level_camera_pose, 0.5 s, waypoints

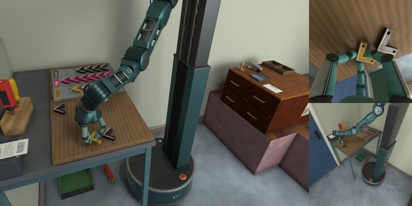R -219 589 625, 0 100 0, 81 0 -59, 25, tips 0 -21 152, 18 10 152, -19 11 152. Base. Camera 1487, 4 55 84, 100 -6 0
R445647406500600500581500441025t500500500i500500500m500500500 B500500500

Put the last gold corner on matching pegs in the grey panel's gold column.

R445647406500600500581500441003t500512496i484491493m515492493
